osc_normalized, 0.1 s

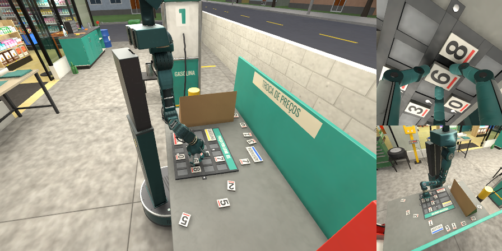R 94 -331 26, 0 0 -100, -94 35 0, 42, tips 0 -28 152, 26 15 152, -26 15 152. Base. Camera -264 -940 819, 37 71 -60, 88 -48 -2

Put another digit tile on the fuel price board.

[0.000, -0.002, -0.008, 0.000, 0.000, 0.000, 0.63, 0.000, -0.011, 0.008, 0.012, 0.006, 0.012, -0.019, 0.000, 0.006, 0.000, 0.000, 0.000]
